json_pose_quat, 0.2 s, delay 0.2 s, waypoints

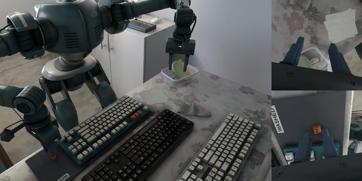R 415 -328 51, 1 0 -100, -98 -22 -1, 22. L 459 239 162, 1 0 -100, -81 -58 -1, 50. Base. Camera 912 -395 599, -61 53 -59, 66 75 0
{"right": {"position": [0.415, -0.328, 0.051], "rotation": [0.003, -0.779, 0.626, -0.003], "gripper": 0.022}, "left": {"position": [0.459, 0.239, 0.162], "rotation": [0.001, -0.889, 0.458, -0.007], "gripper": 0.050}, "base": [0.000, 0.000, 0.000]}

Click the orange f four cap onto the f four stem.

{"right": {"position": [0.415, -0.330, 0.016], "rotation": [0.001, -0.779, 0.627, 0.000]}, "left": {"position": [0.460, 0.239, 0.162], "rotation": [0.003, -0.890, 0.457, -0.004]}, "base": [-0.001, 0.000, 0.000]}
